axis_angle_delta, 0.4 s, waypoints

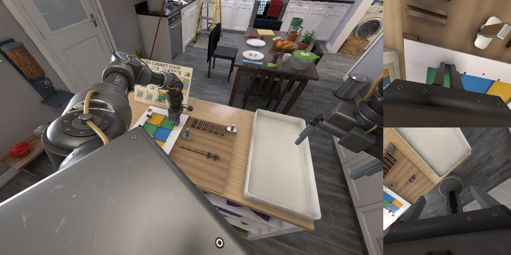R 455 -26 1305, 0 0 -100, 0 -100 0, 110. L 448 576 925, 0 0 -100, -88 -47 0, 13. Base. Head 48 50. Camera 100 56 1617, 43 48 -76, 74 -67 0

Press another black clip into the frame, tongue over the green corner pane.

right position: 0.1 0.1 0.0; rotation: -0.56 0.82 -0.04 0.1
left position: 0.0 -0.1 -0.1; gripper: 2.7
base: 0.0 0.0 0.0
head: -0.1 0.0
